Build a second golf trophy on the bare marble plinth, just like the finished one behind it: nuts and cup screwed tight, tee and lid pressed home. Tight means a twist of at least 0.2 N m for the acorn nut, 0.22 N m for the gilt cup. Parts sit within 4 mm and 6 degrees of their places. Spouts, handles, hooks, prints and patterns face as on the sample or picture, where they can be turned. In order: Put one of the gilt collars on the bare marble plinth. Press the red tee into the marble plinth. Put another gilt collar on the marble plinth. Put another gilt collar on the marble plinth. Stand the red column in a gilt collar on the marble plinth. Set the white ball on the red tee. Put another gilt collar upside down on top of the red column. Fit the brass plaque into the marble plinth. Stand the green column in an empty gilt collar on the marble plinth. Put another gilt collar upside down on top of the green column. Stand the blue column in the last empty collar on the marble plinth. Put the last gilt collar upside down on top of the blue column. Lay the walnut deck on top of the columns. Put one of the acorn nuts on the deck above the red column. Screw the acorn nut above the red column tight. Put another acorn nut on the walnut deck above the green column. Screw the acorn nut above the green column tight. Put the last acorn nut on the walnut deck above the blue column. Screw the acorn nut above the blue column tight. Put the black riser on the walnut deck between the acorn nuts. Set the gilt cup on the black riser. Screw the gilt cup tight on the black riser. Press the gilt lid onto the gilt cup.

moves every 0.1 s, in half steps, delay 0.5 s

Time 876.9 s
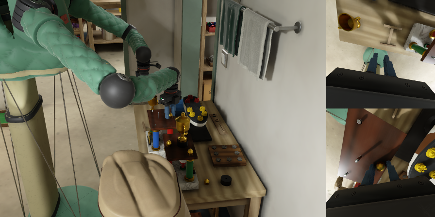C528 R509703614499600500566501575034e460615502 L475696672500600500514500401018e442644794

R498498502500592498500e494524506
R498498502500610500500
R498498504500612500500
R498498504500614500500
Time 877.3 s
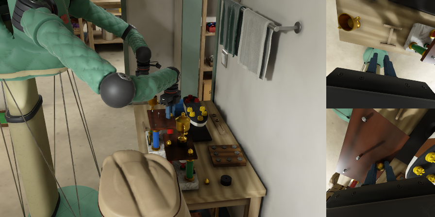C528 R509703613499600500562501578024e460614502 L475696672500600500514500401018e442644794

R498498504500612500500e490530507
R498498504500612500500
R498498504500612500500
R500498504500612500500
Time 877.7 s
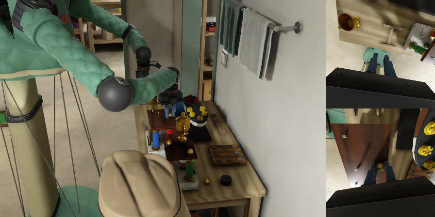C528 R509703613499600500596501527024e458618502 L475696672500600500514500401018e442644794

R500498502500612500500e491534513
R500498502500612500500
R500498502500610500500
R500498502500610500500e489536515
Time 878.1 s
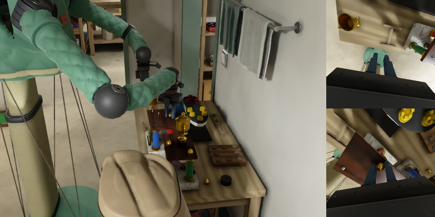C528 R509703613500600501584501446024e454624502 L475696672500600500514500401018e442644794

R500498502500614500500
R500498502500612500500
R500498502500612500500e487540519
R500498502500610500500
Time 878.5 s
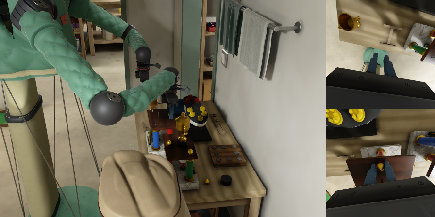C528 R509703613500600501509501400024e449633503 L475696672500600500514500401018e442644794

R500498502500606500500
R500498502500590500500
R500498500500566500510e495522516
R500498500500534500500
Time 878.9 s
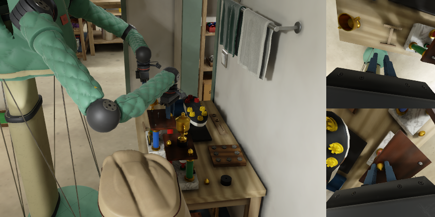C528 R509703614500600500439501420024e446639504 L475696672500600500514500401018e442644794

R500498500500512500500
hold
R496498502498494500500
R496496502498454500500
